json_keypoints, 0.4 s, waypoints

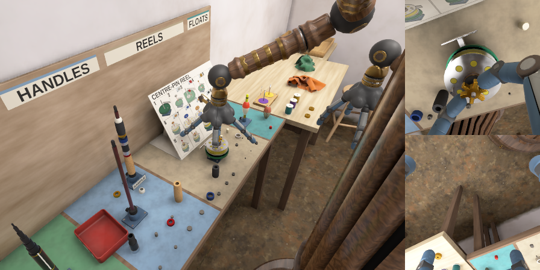R 506 7 185, 0 0 -100, 0 100 0, 195, tips 0 -110 179, 109 0 179, 0 109 179, -109 0 179. L 381 493 91, 0 0 -100, 99 16 0, 29, tips 0 23 163, 143 0 160, 0 -26 163, -145 0 159. Base. Camera -391 301 764, 74 24 -63, 31 -95 0
{"right": {"points": [505.7, 7.1, 304.8, 505.5, -100.8, 185.0, 505.5, 114.6, 184.7], "thumb": [0.0, -109.6, 178.9], "index": [109.4, 0.0, 179.0], "middle": [0.0, 109.4, 179.0], "ring": [-109.4, 0.0, 179.0]}, "left": {"points": [380.8, 492.6, 211.4, 405.1, 496.5, 91.4, 356.7, 488.7, 91.4], "thumb": [0.0, 22.5, 162.8], "index": [143.2, -0.2, 160.2], "middle": [-0.3, -26.1, 162.6], "ring": [-144.8, 0.1, 158.5]}, "base": [0.0, 0.0, 0.000]}

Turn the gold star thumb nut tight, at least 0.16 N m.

{"right": {"points": [505.4, 6.5, 304.9, 505.3, -101.3, 185.1, 505.4, 114.1, 184.8]}, "left": {"points": [381.1, 492.0, 212.1, 396.2, 488.4, 92.1, 365.6, 495.4, 92.1], "thumb": [0.0, 16.6, 158.7], "index": [130.7, -0.2, 169.6], "middle": [0.9, -15.4, 156.5], "ring": [-131.8, 0.1, 168.7]}, "base": [0.0, 0.1, 0.001]}
